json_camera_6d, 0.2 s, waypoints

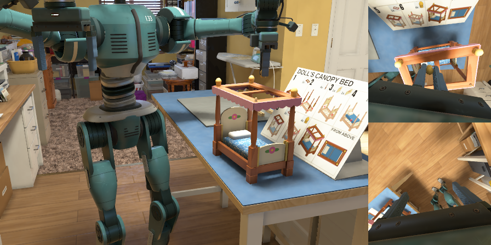R -260 -128 749, 1 95 30, -98 -4 17, 110. L 247 -157 1045, 2 95 31, -2 31 -95, 18. Base. Camera 462, -1 -95 -30
{"right": {"position": [-0.260, -0.128, 0.749], "rotation": [-0.173, 0.298, -0.939, -0.985, -0.042, 0.168], "gripper": 0.110}, "left": {"position": [0.247, -0.157, 1.045], "rotation": [1.000, -0.014, -0.023, -0.017, 0.314, -0.949], "gripper": 0.018}, "base": [0.000, 0.000, 0.000]}

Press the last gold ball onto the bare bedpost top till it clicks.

{"right": {"position": [-0.260, -0.128, 0.749], "rotation": [-0.173, 0.299, -0.938, -0.985, -0.042, 0.168], "gripper": 0.110}, "left": {"position": [0.230, -0.140, 0.995], "rotation": [0.999, -0.029, 0.018, 0.026, 0.306, -0.952], "gripper": 0.000}, "base": [0.000, 0.000, 0.000]}
